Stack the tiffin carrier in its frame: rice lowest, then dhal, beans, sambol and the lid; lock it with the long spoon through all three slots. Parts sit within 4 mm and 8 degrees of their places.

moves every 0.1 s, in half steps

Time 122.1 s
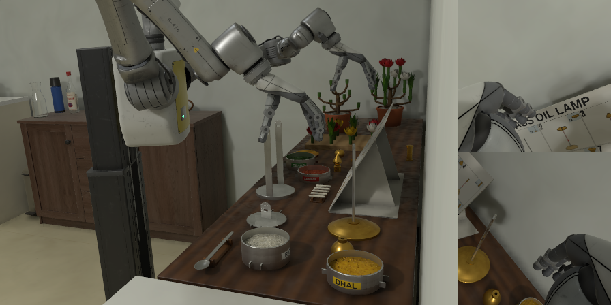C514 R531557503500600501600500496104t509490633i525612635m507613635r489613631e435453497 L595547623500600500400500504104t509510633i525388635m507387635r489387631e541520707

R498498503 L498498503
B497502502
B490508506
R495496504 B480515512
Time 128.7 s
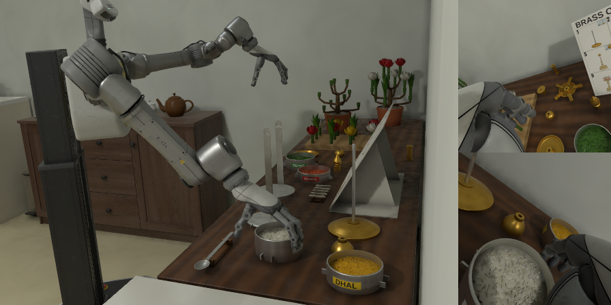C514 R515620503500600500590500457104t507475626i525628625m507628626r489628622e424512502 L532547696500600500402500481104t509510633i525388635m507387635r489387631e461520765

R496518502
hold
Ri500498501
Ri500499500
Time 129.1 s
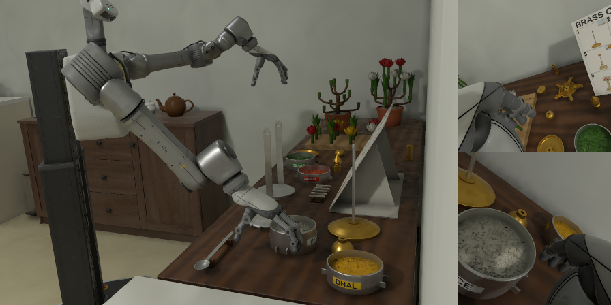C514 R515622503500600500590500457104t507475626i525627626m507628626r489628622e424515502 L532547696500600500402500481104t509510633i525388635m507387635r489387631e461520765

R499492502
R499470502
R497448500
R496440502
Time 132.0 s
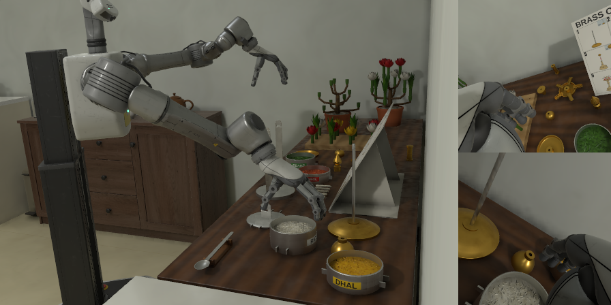C514 R532609518500600499585500447104t507475626i525627626m507628626r489628622e433522503 L532547696500600500402500481104t509510633i525388635m507387635r489387631e461520765

R502526507
R507554510501500498500
R506558509
R500546503
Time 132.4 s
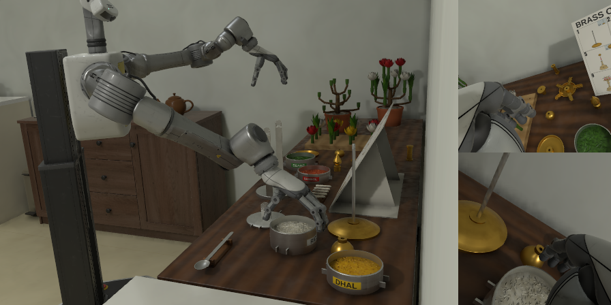C514 R534618519500600500585500447104t507475626i525627626m507628626r489628622e435530504 L532547696500600500402500481104t509510633i525388635m507387635r489387631e461520765

R496524502
hold
hold
hold
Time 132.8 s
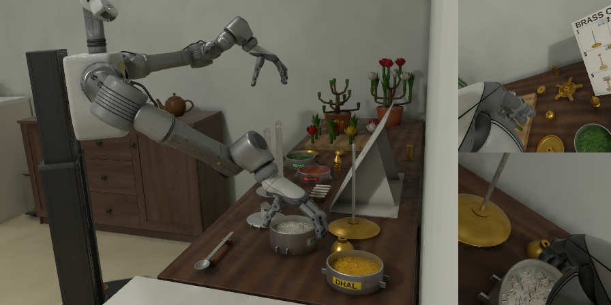C514 R534621519500600500585500447104t507475626i525627626m507628626r489628622e435532504 L532547696500600500402500481104t509510633i525388635m507387635r489387631e461520765

Rt500498500i501493505m500493506r499493506
Rt501507504i501486506m500487505r500484506
Rt502517508i501482506m500485505r500482505
Rt502519506i500481504m500484503r500481504
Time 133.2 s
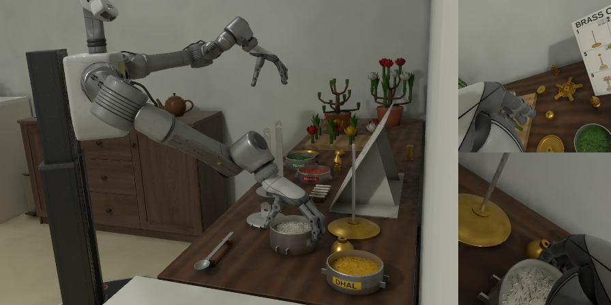C514 R534622519500600500585500447104t507480629i526613632m507616631r488613628e435532504 L532547696500600500402500481104t509510633i525388635m507387635r489387631e461520765

Rt503520504i500483503m500486503r500482503
R499498502t503523504i499482503m500484502r501481502
Rt504528503i499482502m500483501r501481501
Rt504528504i499481502m500482501
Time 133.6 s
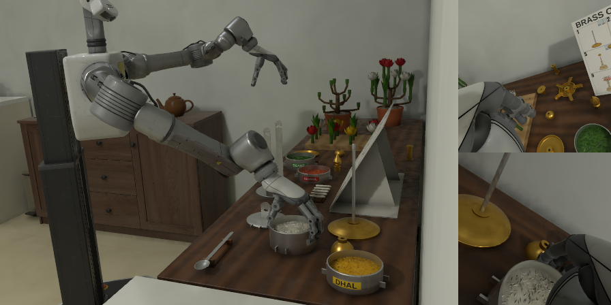C514 R534621519501600500585499447104t508486630i527608633m507612633r488609630e435532504 L532547696500600500402500481104t509510633i525388635m507387635r489387631e461520765

Rt504528503
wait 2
R499470504e504478501 Le502500497
R499438512
R498414533500498500500
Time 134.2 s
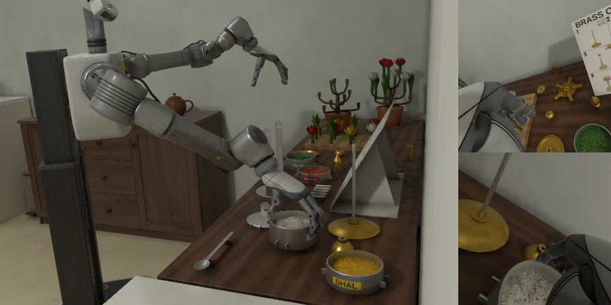C514 R534616520500600500584500446104t508486630i527608633m507612633r488609630e435528504 L533547695500600500402500481104t509510633i525388635m507387635r489387631e461520765

R494406552500496500500
R495404561500496500500
R497408562500496500500
R497410562
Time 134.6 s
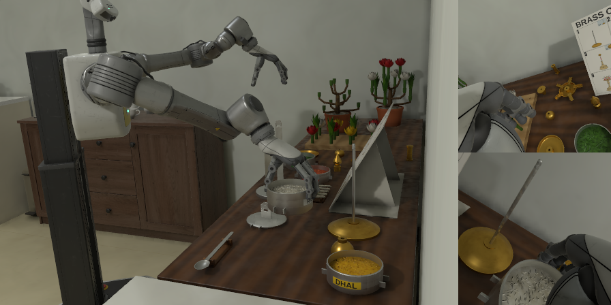C514 R533597532501600500586499449104t509488631i527610632m507614633r487611629e435519504 L532547696500600500402500481104t509510633i525388635m507387635r489387631e461520765

R497410562500496500500
R495408564
R495408564
R495408564500496500500
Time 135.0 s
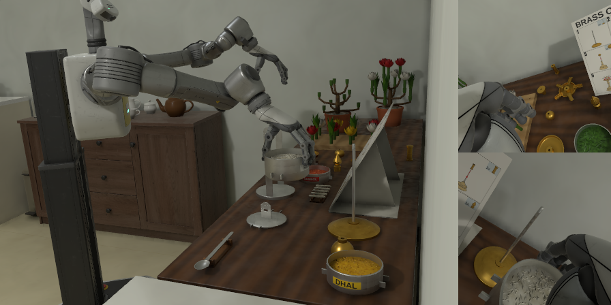C514 R533579545501600500587499450104t509489632i528611632m507616633r487612629e437515506 L532547696500600500402500481104t509510633i525388635m507387635r489387631e461520765

R495408564t504524501i498477503m500478501
R495408564498496499500t504523501r502477502e537496517
R497410565e545500520
R497418572500496500500m500476501r502476502e554508525
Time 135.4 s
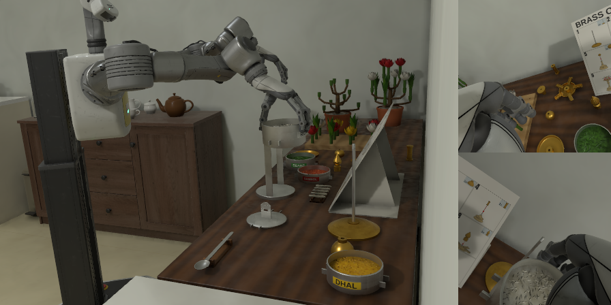C514 R532561559502600500588498452104t509490632i528613632m507617633r487613629e443513508 L532547696500600500402500481104t509510633i525388635m507387635r489387631e461520765

R494430582500494500500e565514533
R494446592e576520541
R495466601500496500500e582524548
R496486604500494500500
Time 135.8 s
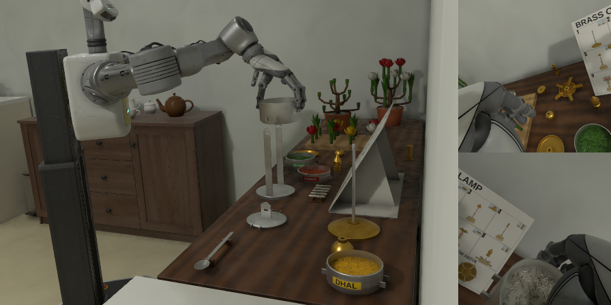C514 R532550578502600500589499455104t509490632i528612632m507617633r487613629e458517516 L532547696500600500402500481104t509510633i525388635m507387635r489387631e461520765

R493504604498494499500
R493514604498494499500e574520562
R493520604500494500500e564492562
R493520601500494500500e559482565
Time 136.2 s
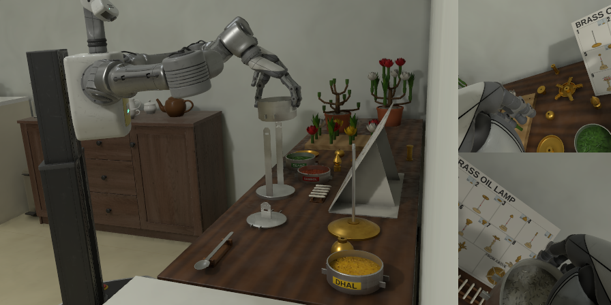C514 R531553600502600499591498459104t509490632i528612632m507617633r487613629e473519529 L532547696500600500402500481104t509510633i525388635m507387635r489387631e461520765

R492518598500494500500e555480567
R493514584e545480560
R494510562501496498500e530478547
R495504534e515486526
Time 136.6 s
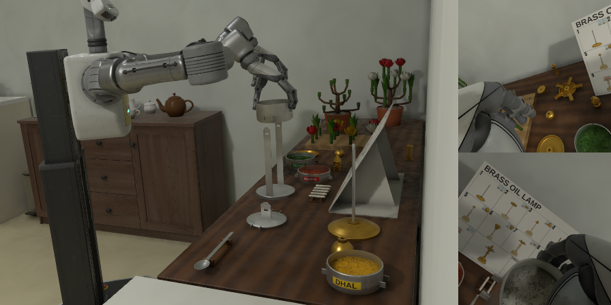C514 R530558618502600499592497462104t509490632i528612632m507617633r487613629e483515541 L532547696500600500402500481104t509510633i525388635m507387635r489387631e461520765

Re504492508
hold
hold
R493502500502498504500
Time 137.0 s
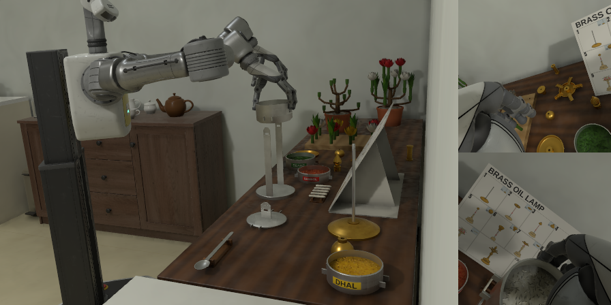C514 R530558619503600499593497462104t509490632i528612632m507617633r487613629e483514542 L532547696500600500402500481104t509510633i525388635m507387635r489387631e461520765

R487510501502498507500
R490518500502498504500
R496520499
R497514500
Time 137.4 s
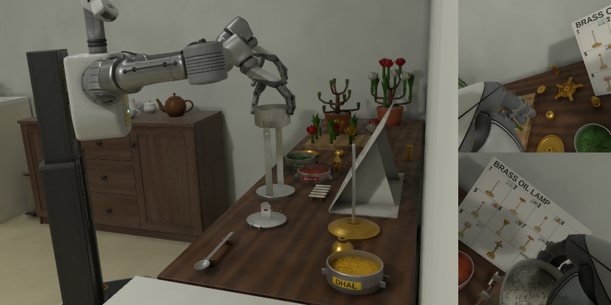C514 R529562619499600501593501464104t509490632i528612632m507617633r487613629e482516541 L532547696500600500402500481104t509510633i525388635m507387635r489387631e461520765

hold
hold
hold
hold
R497510500
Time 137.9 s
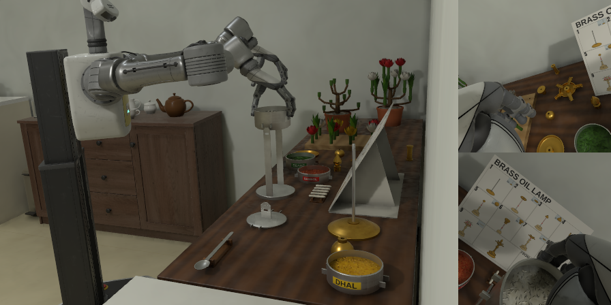C514 R529563619499600501593501464104t509490632i528612632m507617633r487613629e482516541 L532547696500600500402500481104t509510633i525388635m507387635r489387631e461520765

R497528500500502500500
R497544500
R497552500
R497556500
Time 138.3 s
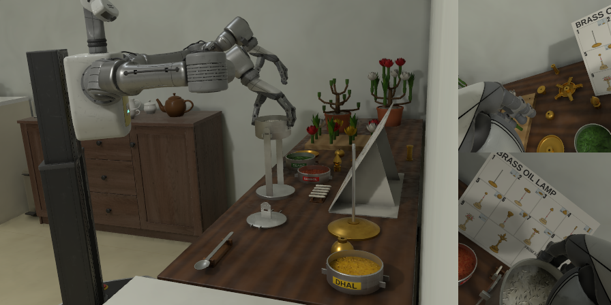C514 R529573619499600501593501463104t509490632i528612632m507617633r487613629e483522541 L532547696500600500402500481104t509510633i525388635m507387635r489387631e461520765

R497558500
R497560500
R497560500e502532504
R497560500
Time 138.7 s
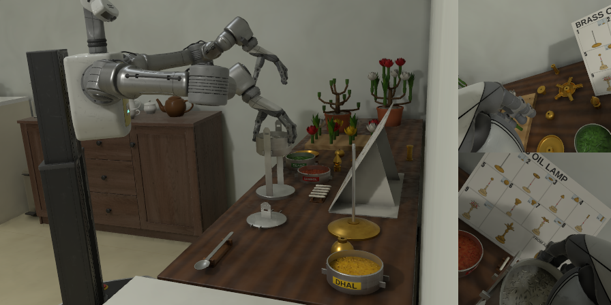C514 R529587619499600501593501463104t509490632i528612632m507617633r487613629e483530541 L532547696500600500402500481104t509510633i525388635m507387635r489387631e461520765

R496560502
R496560502
R497560500
R497560500e500534507
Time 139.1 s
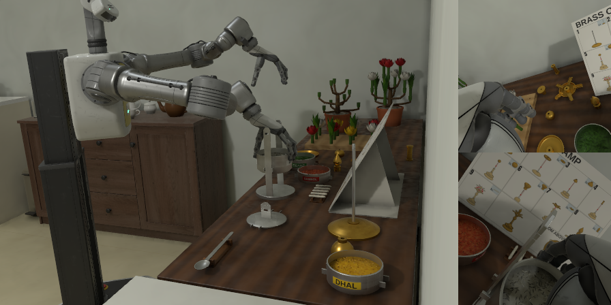C514 R529601619499600501593501463104t509490632i528612632m507617633r487613629e483539542 L532547696500600500402500481104t509510633i525388635m507387635r489387631e461520765

R497560500
R497552500
R497546500
R497534500
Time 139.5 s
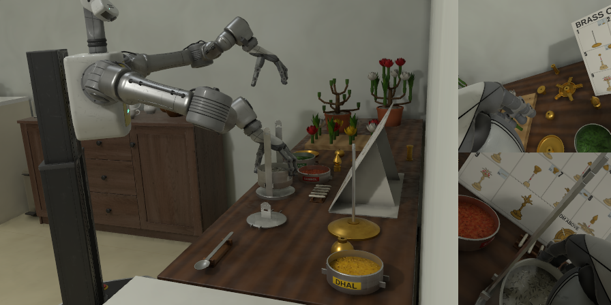C514 R529614619499600501593501463104t509490632i528612632m507617633r487613629e482546543 L532547696500600500402500481104t509510633i525388635m507387635r489387631e461520765

R497522500
R497510500
hold
hold
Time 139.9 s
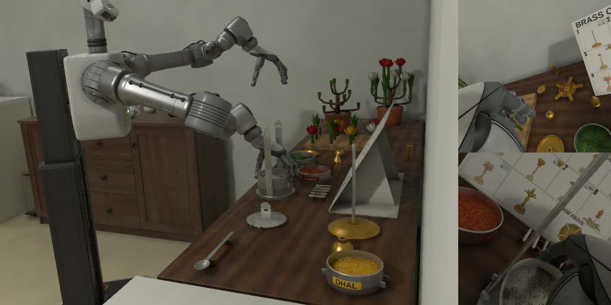C514 R529618619499600501593501463104t509490632i528613632m507617633r487613629e482548543 L532547696500600500402500481104t509510633i525388635m507387635r489387631e461520765

R497498500t503517501i498482503m500482501r502482502
Rt501506501i499494502m500494501r501494501
R499496502t500499500i500501500m500501500r500501500
hold
Rt500499500i500500499m500500499
Ri500500499m500500499r500501500
Rt500499500i500503497m500503497r500503500
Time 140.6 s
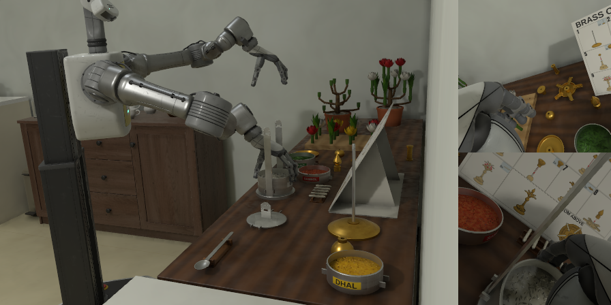C514 R529618619499600501593501463104t508486631i529614631m506619632r487616629e482548543 L532547696500600500402500481104t509510633i525388635m507387635r489387631e461520765

Rt499495498i499510494m500507495r501507498
Rt499490494i498515492m500508494r501509495
Ri497512494m500505497r501507495
Rt500497497m500501500r501503497
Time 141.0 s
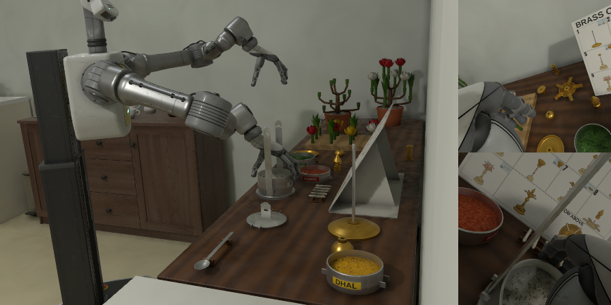C514 R529617619499600501593501463104t507477627i527628623m506627626r488625625e482548543 L532547696500600500402500481104t509510633i525388635m507387635r489387631e461520765

Ri499502500m500498502r501501500
Ri499500501
Ri499499502
Ri500498502r500499500
Ri500497502
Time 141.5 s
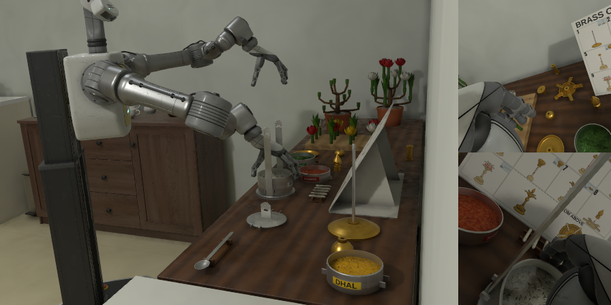C514 R529618619499600501593501463104t508479627i525629624m506625628r488625624e482548543 L532547696500600500402500481104t509510633i525388635m507387635r489387631e461520765

Ri500497502
Ri500497502
Ri500497502
hold
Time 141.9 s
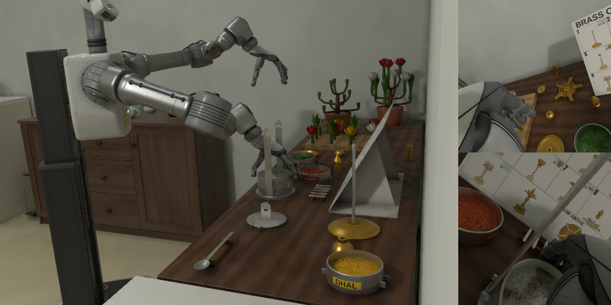C514 R529618619499600501593501463104t508479627i525625627m506625628r488625624e482548543 L532547696500600500402500481104t509510633i525388635m507387635r489387631e461520765

R497494500
R497472500i500499501
R497446500e507466498
R499424502e508452496
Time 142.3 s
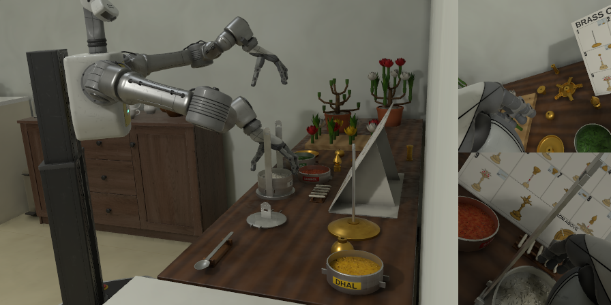C514 R529610619499600501593501463104t508479627i525624628m506625628r488625624e482545543 L532547696500600500402500481104t509510633i525388635m507387635r489387631e461520765

R499408502e506448495
R497404500e505448496
R497404500e506444499
R499404502
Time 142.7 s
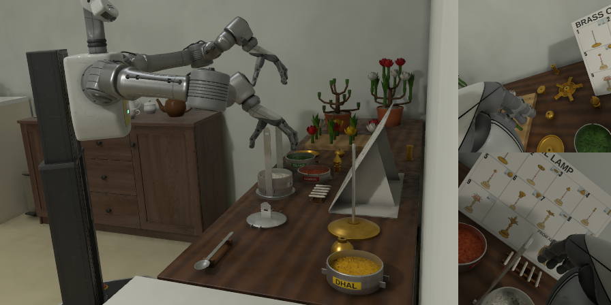C514 R529590619500600501593501463104t508479627i525624628m506625628r488625624e483533541 L532547696500600500402500481104t509510633i525388635m507387635r489387631e461520765

R499404502
R499404502
R497406500
R497422500e500456503
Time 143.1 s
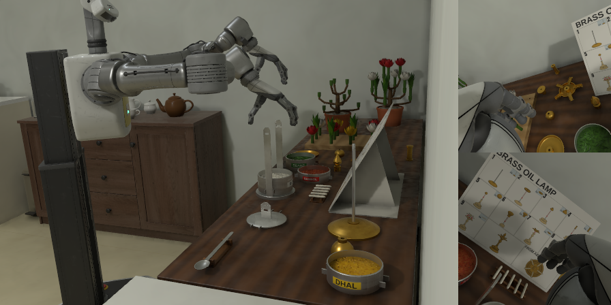C514 R529570619500600501593501463104t508479627i525624628m506625628r488625624e483522541 L532547696500600500402500481104t509510633i525388635m507387635r489387631e461520765

R497444500e501466506
R497470500
hold
R499498502
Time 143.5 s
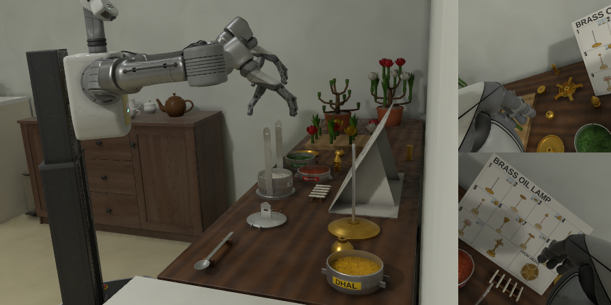C514 R529564619499600501593501463104t508479627i525624628m506625628r488625624e482517541 L532547696500600500402500481104t509510633i525388635m507387635r489387631e461520765

hold
hold
B501492496
B503478489
B506463482
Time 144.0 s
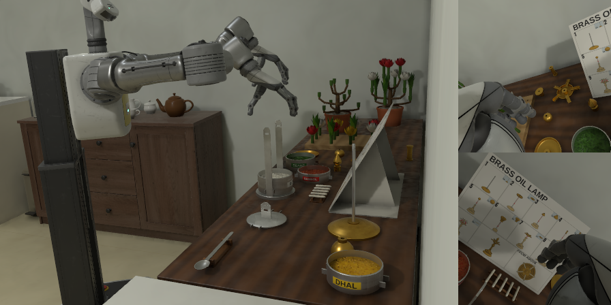C514 R529564615500600500592500462104t508479627i525624628m506625628r488625624e482517535 L534547692500600499402500483104t509510633i525388635m507387635r489387631e464520760

B507452476
B508445473
B508444472
B507449475
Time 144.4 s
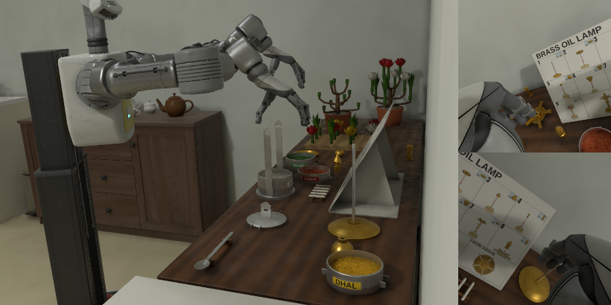C514 R534565578499600501589501454104t508479627i525624628m506625628r488625624e480517505 L545547654500600500400500491104t509510633i525388635m507387635r489387631e479519730

B505459479
B504472485
B502486493
hold
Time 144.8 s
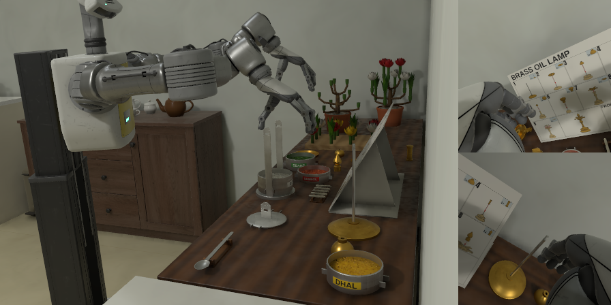C514 R534564558499600502587501450104t508479627i525624628m506625628r488625624e478517488 L548547633500600501400500495104t509510633i525388635m507387635r489387631e487519713

hold
hold
hold
hold
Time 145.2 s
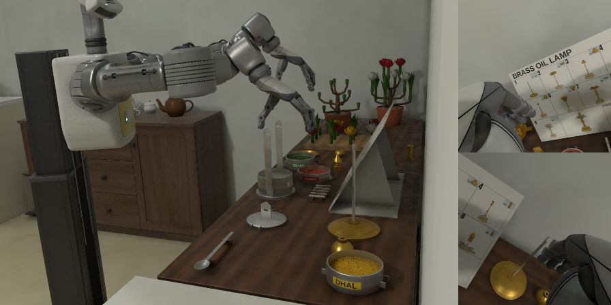C514 R534564559499600501587501450104t508479627i525624628m506625628r488625624e478517488 L548547635500600500400500495104t509510633i525388635m507387635r489387631e487520713

hold
hold
hold
R504516478500488500500t500497499i500503498m500502498r500503498 L506506529500504500500
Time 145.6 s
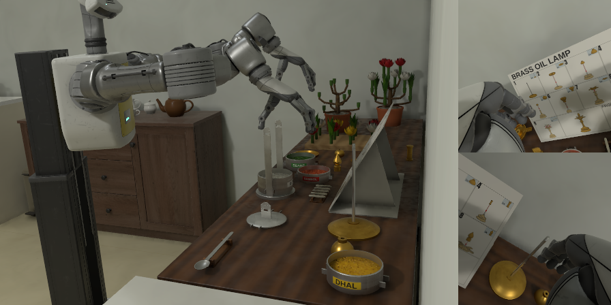C514 R534564559499600501587501450104t508479627i525624628m506625628r488625624e478517488 L548547635500600500400500495104t509510633i525388635m507387635r489387631e487519713

R512536449500476500500t499496499 L517514555500508500500
R518550429500470500500m500502498 L524518572500512500500
R520556418498466499500i500501499 L527518585498514499500
R522560417500462497500t500499500 L531520592498514499500
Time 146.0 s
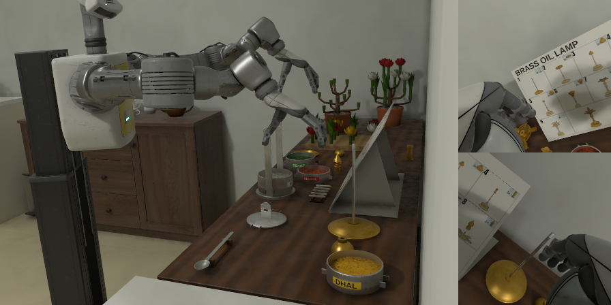C514 R538575545499600500595501470104t507475626i525627626m507627626r488628622e466521476 L554551649500600500400500503104t509510633i525388635m507387635r489387631e481523723

R522562417501462498500 L532518595500514500500
R521562414501462498500e440502463 L530514594500514500500e467504545
R521562414500462497500 L530512591498514499500
R521560414500464497500 L531510592500514497500
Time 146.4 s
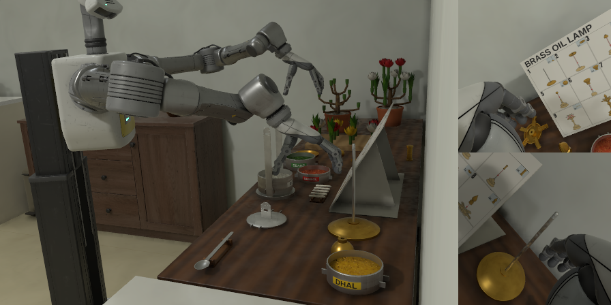C514 R543588527499600500600501499104t507475626i525627626m507627626r488628622e452522468 L561555669499600500401499515104t509510633i525388635m507387635r489387631e473525734

R523558415501464498500 L531508592501514498500
R524554413501462498500 L532508595500514500500
R521548414498462499500 L530506591500514500500
R521538414498464499500 L524504575501510498500
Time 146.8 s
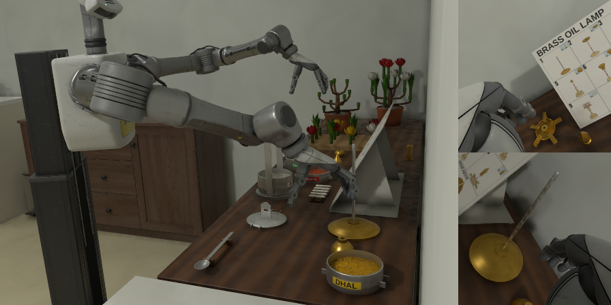C514 R548601509499600500596501528104t507475626i525627626m507627626r488628622e448522465 L569557689499600500403499525104t509510633i525388635m507387635r489387631e468525738

R523528415500464500500 L517504557500508497500
R523520415498464499500 L508502530
R522512417500464497500 L500498510
R520506418498462499500
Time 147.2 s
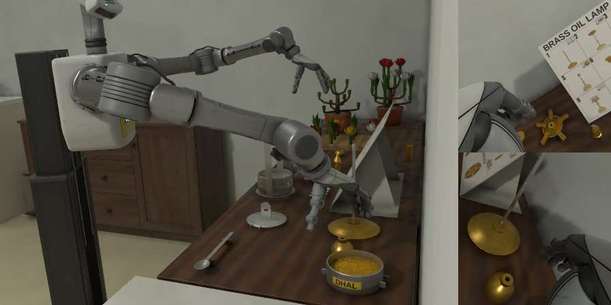C514 R554606490500600500585500552104t507475626i525627626m507627626r488628622e451524467 L571557697500600499404500529104t509510633i525388635m507387635r489387631e467526739

R520502423500462500500
R517500436500468500500
R512500449498476499500
R505500474497486500500
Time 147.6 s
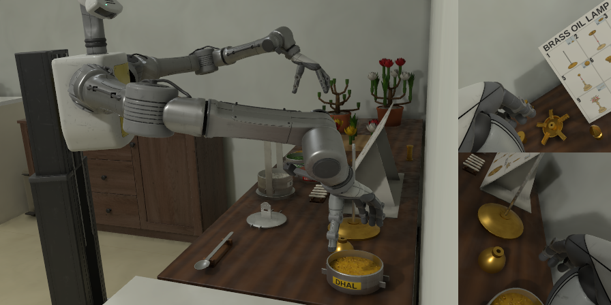C514 R558607475500600500570500571104t507475626i525627626m507627626r488628622e460533472 L571557697500600500404500529104t509510633i525388635m507387635r489387631e467526739

R499498492
hold
hold
hold
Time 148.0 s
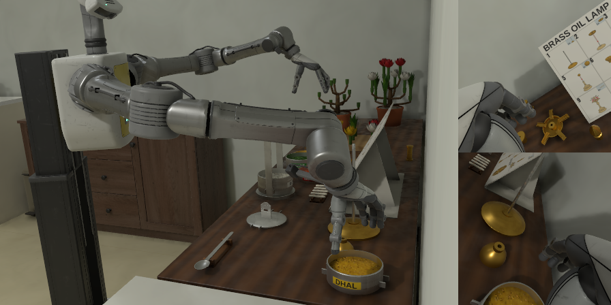C514 R558607474500600500569500573104t507475626i525627626m507627626r488628622e461533473 L571557697500600500404501529104t509510633i525388635m507387635r489387631e467526739

hold
hold
R498496503
hold
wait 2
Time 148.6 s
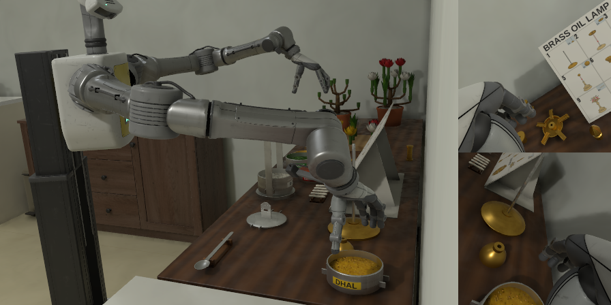C514 R558607474500600499569501573104t507475626i525627626m507627626r488628622e461533473 L571557697500600500404501529104t509510633i525388635m507387635r489387631e467526739

R497522500
R497546500501500498500
R496562502e521538518
R497564500e523538522
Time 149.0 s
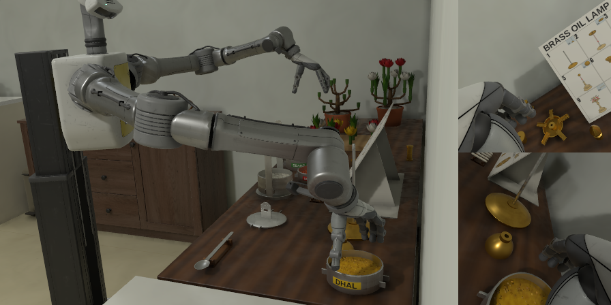C514 R558618474500600500569500573104t507475626i525627626m507627626r488628622e463538475 L571557697500600500404501529104t509510633i525388635m507387635r489387631e467525739

R496554502e522534521
R498536503
R497514500
R496504502
